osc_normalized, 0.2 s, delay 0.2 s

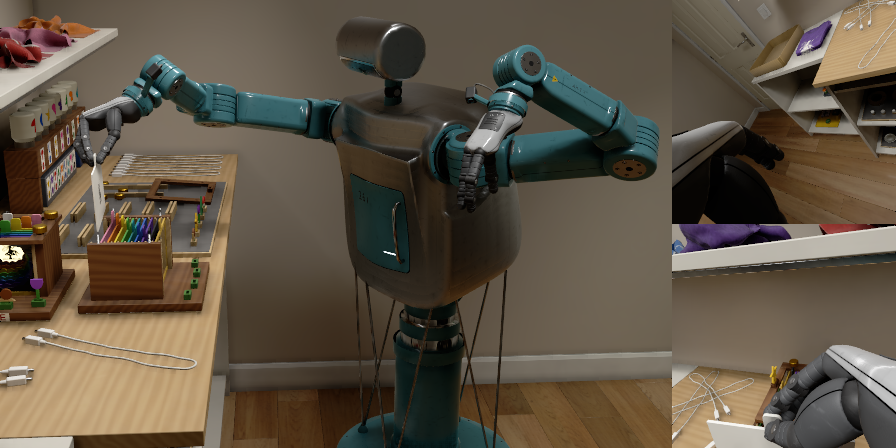R 765 -50 264, 38 60 -70, 85 -53 1, 0, tips 14 39 124, 24 52 126, 6 53 125. L 297 469 246, 0 0 -100, -91 -42 0, 96, tips 15 12 123, 21 -106 124, 4 -106 125. Base. Camera 1285 1536 638, -53 -80 -30, -84 55 1

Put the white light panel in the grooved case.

[0.000, 0.001, -0.073, 0.000, 0.000, 0.000, 1.00, 0.000, 0.000, 0.000, 0.000, 0.000, 0.000, 0.000, 0.000, 0.000, 0.000, 0.000, 0.000, 0.000, 0.000, 0.000, -1.00, 0.000, 0.000, 0.000, 0.000, 0.000, 0.000, 0.000, 0.000, 0.000, 0.000, 0.000, 0.000]
